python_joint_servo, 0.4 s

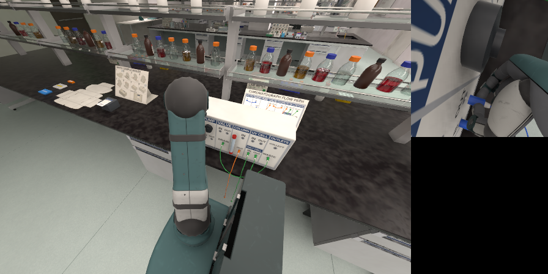R joints 65 20 124 12 139, 290 -462 933, 67 -51 -54, -60 5 -80, 0, tips 16 36 106, 18 57 108, 7 45 63. Torso joints 606. Base. Head -66 46. Camera -27 101 1559, 29 -64 -72, -91 -41 0
arm.servo_j([1.131, 0.342, 2.167, 0.209, 2.432])
arm.gripper.move(0.000)
arm.move_thumb(0.016, 0.036, 0.106)
arm.move_index(0.018, 0.057, 0.108)
arm.move_middle(0.007, 0.045, 0.063)
torso.move(0.606)
base.move(0.000, 0.000, 0.000)
head.move(-1.149, 0.798)

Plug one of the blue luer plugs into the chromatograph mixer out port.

arm.servo_j([1.138, 0.360, 2.151, 0.181, 2.433])
arm.move_thumb(0.020, 0.053, 0.095)
arm.move_index(0.022, 0.041, 0.097)
arm.move_middle(0.007, 0.045, 0.062)
head.move(-1.147, 0.798)
